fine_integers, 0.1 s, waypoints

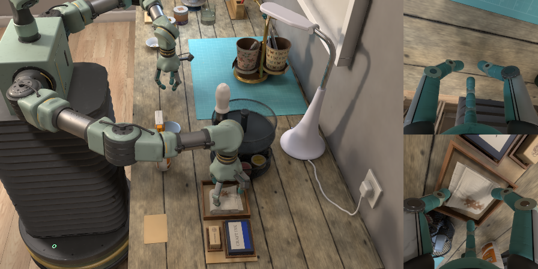R 607 -412 60, 0 0 -100, -100 4 0, 82, tips 0 -49 147, 43 24 147, -43 24 147. L 459 152 56, 0 0 -100, 66 -75 0, 30, tips 0 23 147, 20 -12 147, -21 -12 147. Base. Camera 459 -1199 1065, 7 72 -69, 100 -9 0
60738,-41161,6006,21735,-22637,21,8242,0,-4903,14666,4272,2437,14663,-4297,2439,14673,45918,15154,5561,-29395,-11064,70,3041,0,2286,14708,1988,-1154,14683,-2052,-1197,14666,0,0,0

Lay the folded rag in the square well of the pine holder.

58668,-41178,10336,21804,-22658,-54,8310,0,-4890,14698,4309,2462,14671,-4273,2409,14671,45918,15187,5559,-29415,-11081,-17,3026,0,2284,14712,1973,-1157,14687,-2046,-1183,14670,4,0,-1
